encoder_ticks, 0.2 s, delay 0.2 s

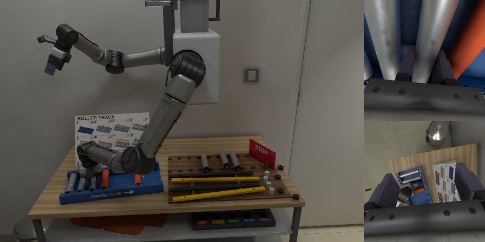R joints 77 18 -52 90 48 -107 52, 635 -90 540, 50 0 -87, 0 -100 0, 94. L joints 29 14 -52 76 31 -85 -39, 481 92 36, 0 0 -100, -99 -14 0, 30. Torso joints 520. Base. Camera 95 1270 810, -2 -93 -37, -100 4 -3
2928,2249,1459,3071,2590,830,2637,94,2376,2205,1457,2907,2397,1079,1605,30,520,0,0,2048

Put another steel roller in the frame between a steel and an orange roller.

2928,2249,1459,3071,2590,830,2637,94,2376,2205,1457,2907,2398,1079,1605,42,520,0,0,2048
